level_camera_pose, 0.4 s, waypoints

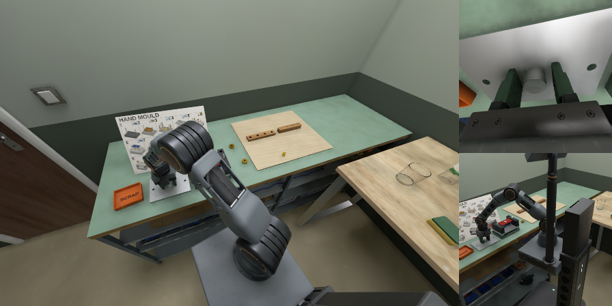R -300 671 402, 0 100 -1, 94 0 33, 46. Base. Head -28 48. Camera 696, 0 74 67, 100 0 0
R425668350500600499594500533046 B500500500 E500500

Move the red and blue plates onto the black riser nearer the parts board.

R425666350500600499595500532046 B500500501 E502500
